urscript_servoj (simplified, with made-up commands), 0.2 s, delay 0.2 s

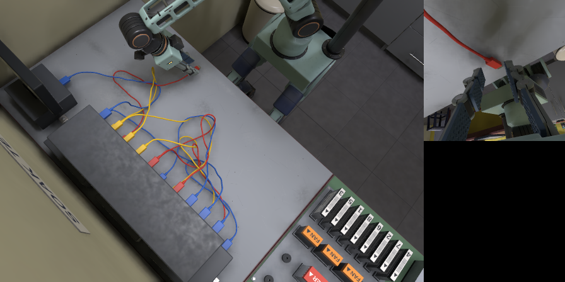R joints 32 36 15 79 -4 100 -171, 413 -147 864, -51 24 -82, -43 -90 0, 36. Torso joints 163. Base. Camera 851 229 1786, -31 -15 -94, -69 71 12
servoj([0.5613, 0.6337, 0.2672, 1.3854, -0.0767, 1.7429, -2.9842])
rq_move(189)
set_torso([0.163])
set_base([0.000, 0.000, 0.0000])

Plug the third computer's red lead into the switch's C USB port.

servoj([0.5689, 0.6272, 0.2684, 1.4562, -0.0762, 1.6748, -2.9856])
